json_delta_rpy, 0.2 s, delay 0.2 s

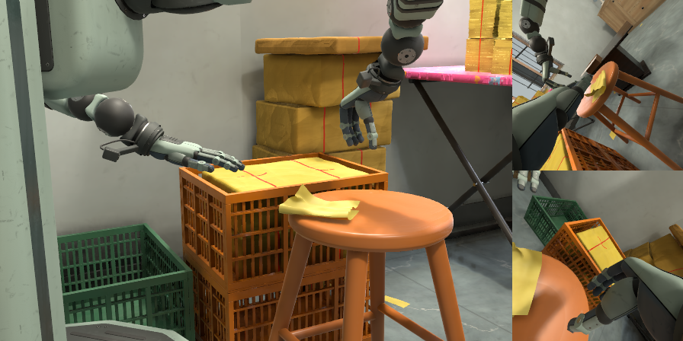R 467 -353 566, 1 0 -100, 61 79 1, 42, tips 13 -7 103, 17 47 105, 3 47 105, -11 48 102. L 314 -98 487, 10 -32 -94, -18 92 -33, 25, tips 47 -87 62, 22 -121 81, 4 -129 86, -15 -122 81. Camera -587 -531 748, 92 33 -22, 33 -94 -2

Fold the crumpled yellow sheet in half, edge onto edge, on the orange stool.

{"right": {"position": {"x": -41.0, "y": 15.6, "z": -10.5}, "rotation": {"roll": 0.7, "pitch": -0.6, "yaw": 1.5}, "grip": 0.28, "thumb": {"thumb_x": 0.2, "thumb_y": 6.3, "thumb_z": 0.0}}}
